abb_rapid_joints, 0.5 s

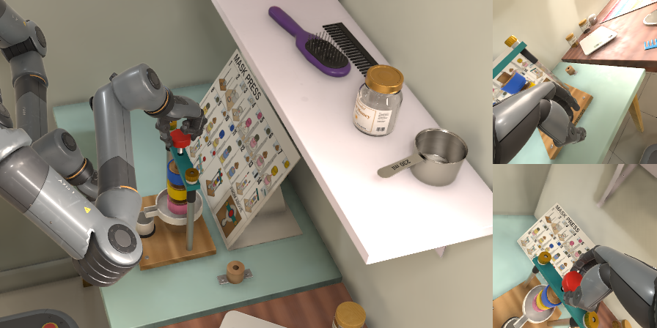R joints 37 47 -58 133 23 -81 61, 475 -29 280, 2 0 -100, 94 34 2, 36, tips 17 22 123, 26 74 125, 6 74 124, -14 43 56. L joints 25 32 -92 116 -14 -73 80, 306 -59 81, -1 0 -100, -91 42 1, 34, tips 17 -21 124, 26 -72 125, 6 -72 125, -13 -40 66. Torso joints 762. Base. Camera 139 -1202 1350, 29 67 -68, 94 -32 8
T_ROB_R: MoveAbsJ [36.7,47.1,-57.7,132.7,23.2,-81.5,60.8], vmax, fine, tool0;
T_ROB_R: g_MoveTo 35.8;
T_ROB_R: Set_thumb [17.0,21.6,123.3];
T_ROB_R: Set_index [26.0,74.0,124.7];
T_ROB_R: Set_middle [5.6,73.9,124.2];
T_ROB_R: Set_ring [-13.6,43.2,56.4];
T_ROB_L: MoveAbsJ [24.9,32.1,-92.2,116.4,-13.5,-73.3,79.8], vmax, fine, tool0;
T_ROB_L: g_MoveTo 34.0;
T_ROB_L: Set_thumb [16.7,-21.5,123.6];
T_ROB_L: Set_index [25.8,-72.1,124.8];
T_ROB_L: Set_middle [5.6,-71.9,124.7];
T_ROB_L: Set_ring [-13.1,-40.1,66.3];
Set_torso [762.4];
Set_base [0.0,0.0,0.0];

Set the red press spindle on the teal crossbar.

T_ROB_R: MoveAbsJ [36.1,46.9,-58.5,132.0,22.0,-80.5,60.9], vmax, fine, tool0;
T_ROB_R: g_MoveTo 21.0;
T_ROB_R: Set_thumb [19.7,43.6,117.4];
T_ROB_R: Set_index [25.0,61.2,121.6];
T_ROB_R: Set_middle [5.6,63.3,121.2];
T_ROB_R: Set_ring [-13.5,43.3,56.5];
T_ROB_L: g_MoveTo 34.2;
T_ROB_L: Set_thumb [16.8,-21.0,123.7];
T_ROB_L: Set_index [25.4,-72.1,124.8];
T_ROB_L: Set_middle [5.6,-72.5,124.7];
T_ROB_L: Set_ring [-13.3,-40.0,66.4];
